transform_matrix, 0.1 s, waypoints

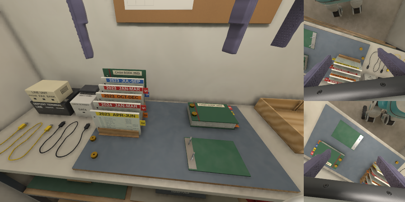R 314 -309 455, 0 0 -100, 0 100 0, 128. L 367 64 457, 0 0 -100, 0 100 0, 128. Base. Head -20 37. Camera 152 -30 502, 75 -28 -60, -35 -94 0
right matrix: -1.000 0.000 -0.001 0.314 0.000 1.000 -0.001 -0.309 0.001 -0.001 -1.000 0.455; gripper: 0.128
left matrix: -1.000 -0.001 0.001 0.367 -0.001 1.000 -0.003 0.064 -0.001 -0.003 -1.000 0.457; gripper: 0.128
base: 0.000 0.000 0.000
head: -0.357 0.645

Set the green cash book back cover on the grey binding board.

right matrix: -1.000 0.000 0.000 0.313 0.000 1.000 0.000 -0.310 0.000 0.000 -1.000 0.455
left matrix: -1.000 -0.001 0.000 0.367 -0.001 1.000 -0.002 0.064 0.000 -0.002 -1.000 0.457
base: 0.000 0.000 0.021
